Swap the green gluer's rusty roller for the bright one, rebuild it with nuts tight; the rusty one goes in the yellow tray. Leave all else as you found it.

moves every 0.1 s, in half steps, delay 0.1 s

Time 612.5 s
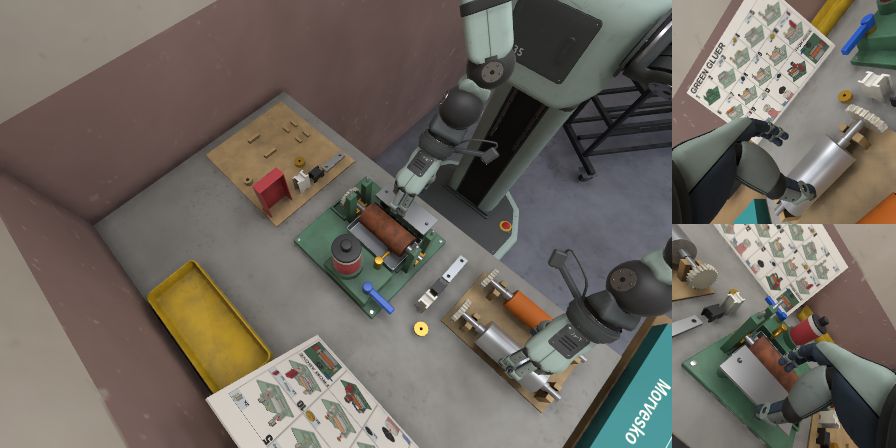C564 R529652336500600500427500431058t512504605i520575606m505575605r492534555e537548391 L568654262500600500573500568065t513500605i520422606m506421605r492466555e640562298

hold
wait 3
R499500504 L499498504
hold
L499498504
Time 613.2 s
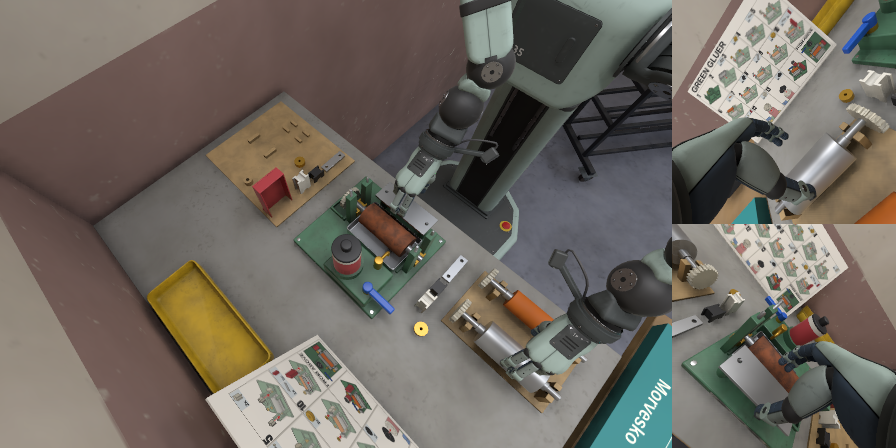C564 R529652336500600500428500431058t512504605i520575606m505575605r492534555e537548391 L568653262500600500573500568065t513500605i520422606m506421605r492466555e640562298

hold
R500498503
R497502503
R494516503
R492530506
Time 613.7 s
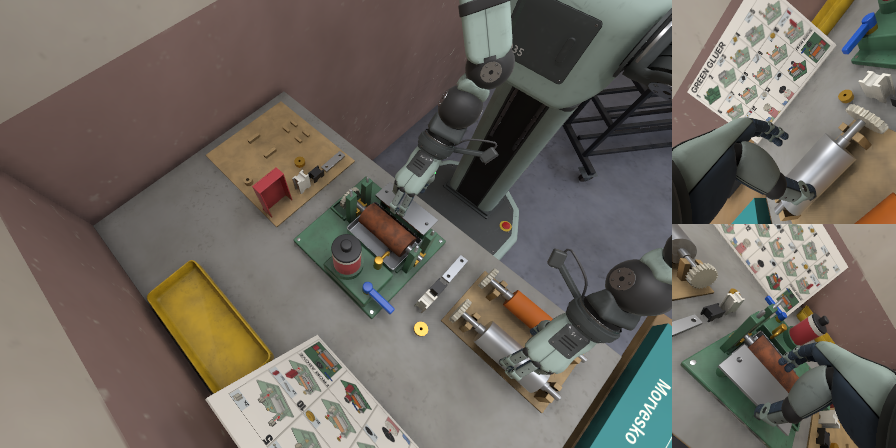C564 R529653336500600500428500431058t512504605i520575606m505575605r492534555e536549391 L568653262500600500573500568065t513500605i520422606m506421605r492466555e639562298

R493536504
R497532503
R500520503
hold
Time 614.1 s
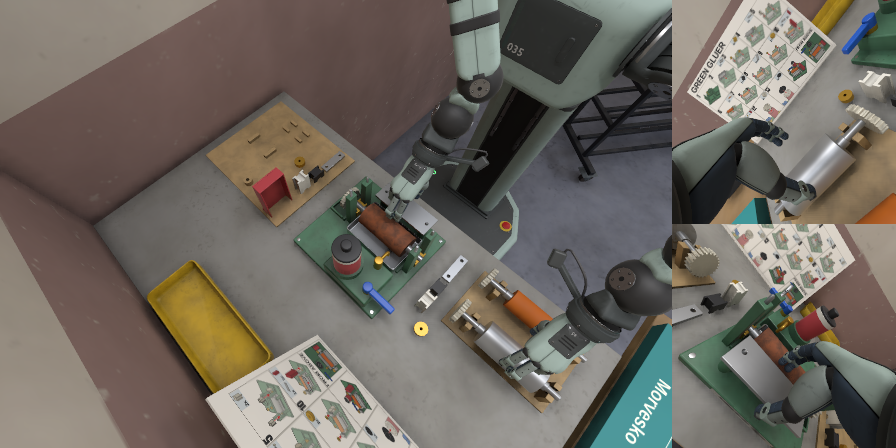C564 R528659336500600500427500431058t512504605i520575606m505575605r492534555e535553388 L568653262500600500573500568065t513500605i520422606m506421605r492466555e639562298

Ri500502499
hold
Rt500502500i500501500m500498500
Rt500505500i500496500m500495500
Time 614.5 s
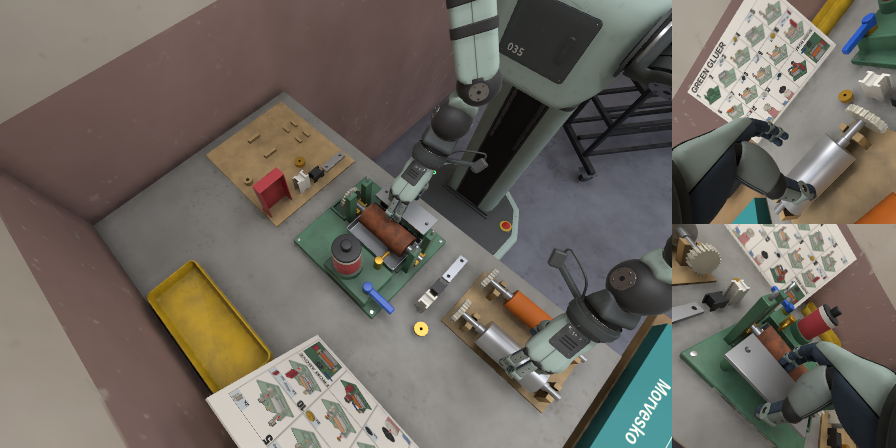C564 R528660336500600500428500431057t512504605i520574605m505574605r492534555e535554387 L568653262500600500573500568065t513500605i520422606m506421605r492466555e639562298

Ri500494500m500495500
Rt500505500i500495500m500495500
Rt500504500i500495500m500495500 L500498503
Rt500504500i500495500m500495500
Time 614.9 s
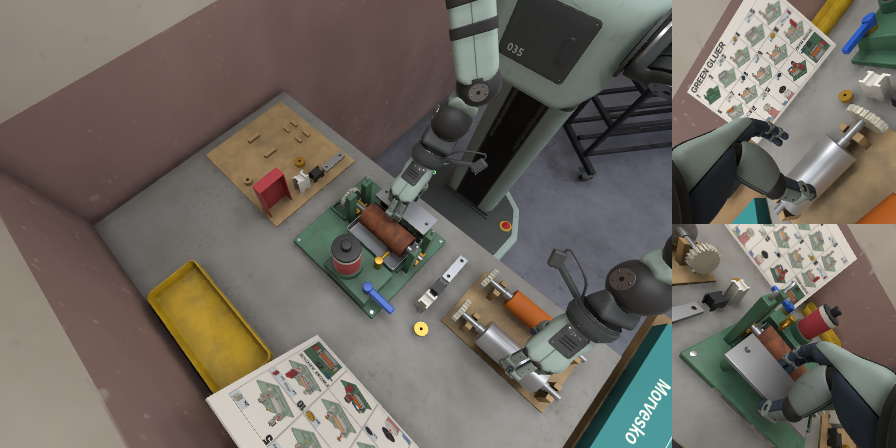C564 R528660336500600500428500431048t513509605i520569605m505569605r492534555e535554387 L568653262500600500573500568065t513500605i520422606m506421605r492466555e639562298

Rt500499500i500499500m500499500
Rt500507500i500498500m500498500r500500499
Rt501514498i499495499m500495498r500500498
Rt501519497i499492499m500492498r500500497
hold
R500494503t501518497i499490499m500490498r500500498
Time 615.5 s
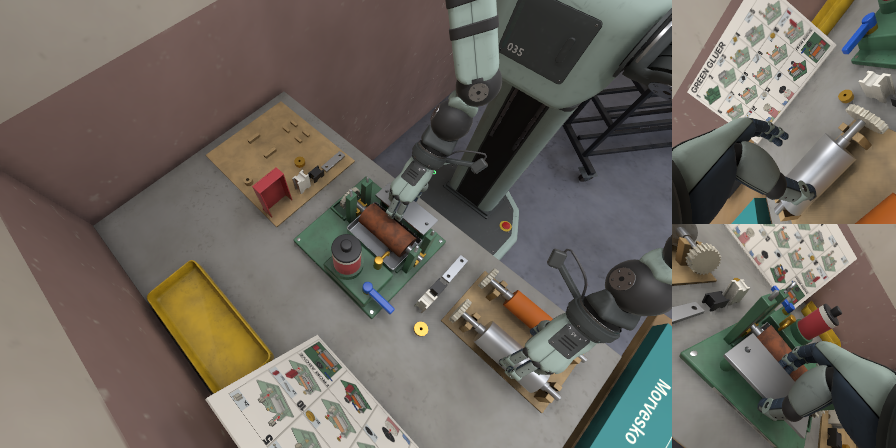C564 R528660336500600500428500431043t513511604i520567605m505567605r492534553e535554387 L568653262500600500573500568065t513500605i520422606m506421605r492466555e639562298

R500488503r500500498
R500480503r500500498
R500470503r500500498
R499450504
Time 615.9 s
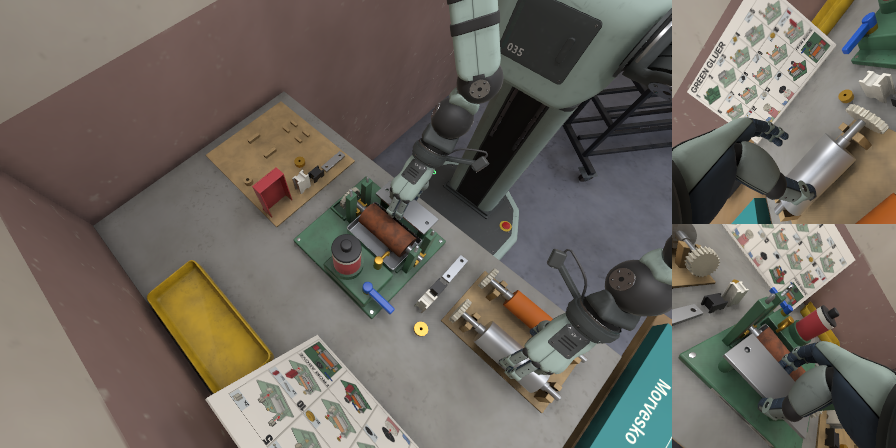C564 R528658336500600500428500431043t513511604i520567605m506567605r492534551e535552388 L568654262500600500573500568065t513500605i520422606m506421605r492466555e639562298

R493430507r500500498
R482410516
R464400527
R442408542i500491499r500501499
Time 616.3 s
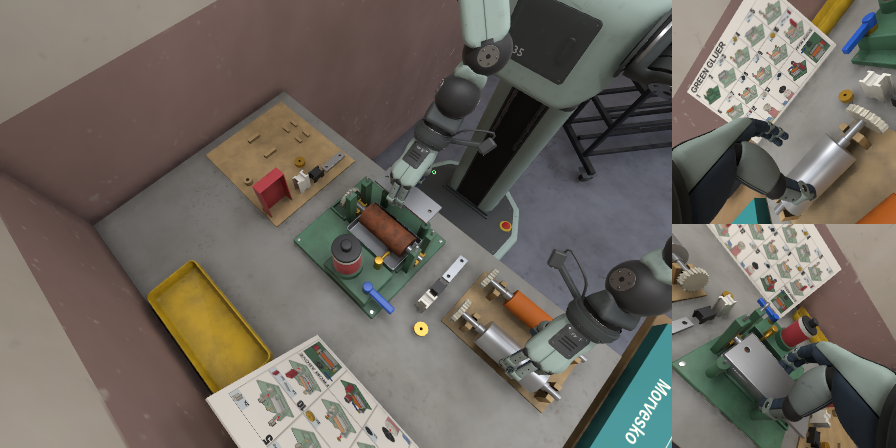C564 R525641338500600500428500431043t513511605i520567605m506567605r492534549e535540403 L568654262500600500573500568065t513500605i520422606m506421605r492466555e639562298

R423430557
R408458564e444490587
R401484569e438508579
R398506572500502500500r500501499e438518573
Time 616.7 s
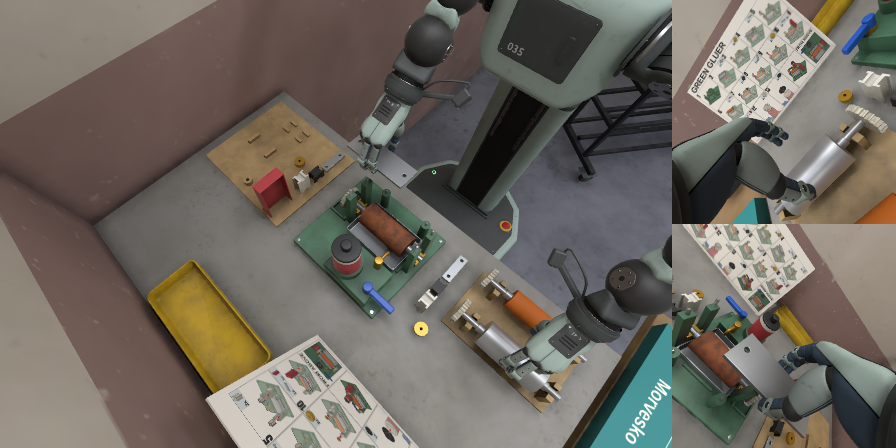C564 R510629348500600500428500431043t513511605i520567605m506567605r492535548e527536418 L568653262500600500573500568065t513500605i520422606m506421605r492466555e639562298

R401518572e440528567
R401530572501500501500
R402538570
R405544567
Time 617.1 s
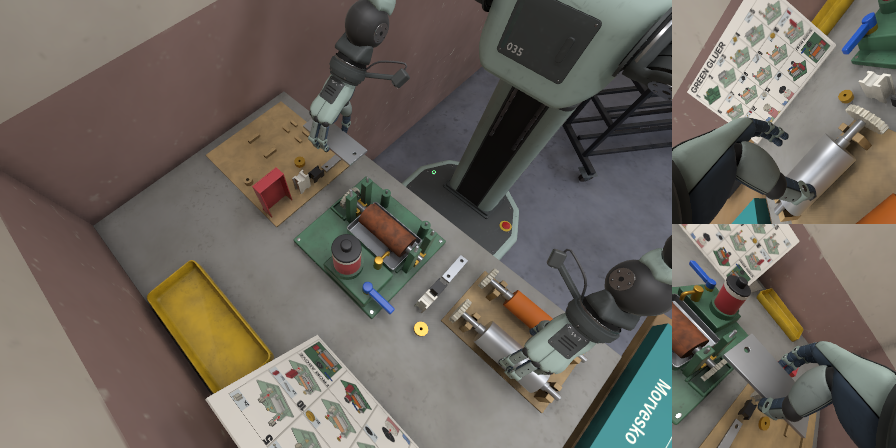C564 R486634364501600500428501431043t513511605i520567605m506567605r492536547e511543438 L568653262500600500573500568065t513500605i520422606m506421605r492466555e639562298

R408548567
R409552566500502503500
R410554564
R413560564501500501500e460560534
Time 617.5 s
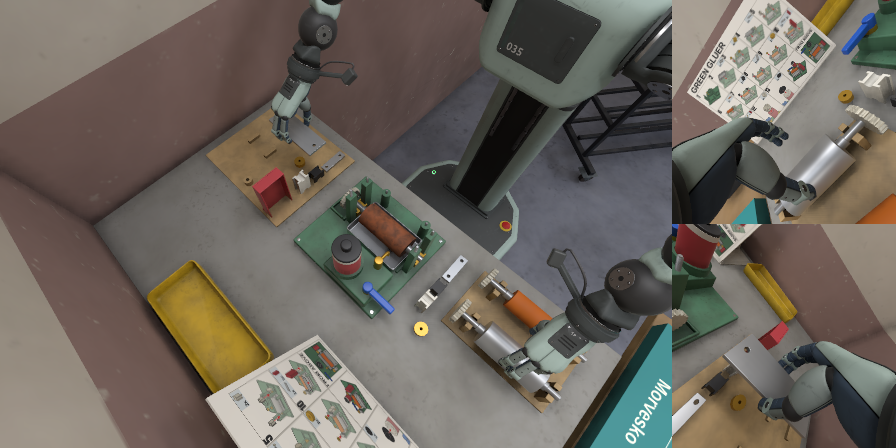C564 R466645378500600500427500432043t513511605i520567605m506567605r492536547e502554448 L568653262500600500573500568065t513500605i520422606m506421605r492466555e640562298

R417564562
R420568560
R426570554
R446562540
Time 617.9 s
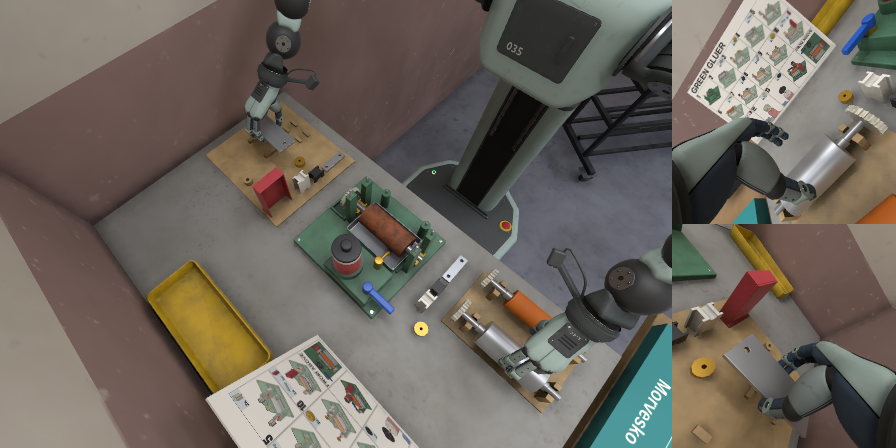C564 R449658389500600500427500431043t513511605i520567605m506567605r492536547e497564452 L568653262500600500573500568065t513500605i520422606m506421605r492466555e640562298

R464552527
R485540513
R497530503
R503516500
